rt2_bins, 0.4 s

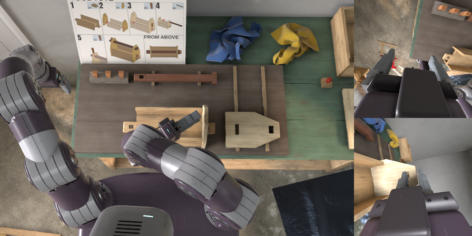R 351 -102 1013, 57 -82 -6, 0 -7 100, 30. L 431 363 1049, 0 0 -100, 0 -100 0, 94. Base. Camera -7 -58 2192, 29 1 -96, 1 -100 -1

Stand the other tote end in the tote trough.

0 126 134 131 128 128 128 174 128 128 128 128 128 128 0 128 128 128
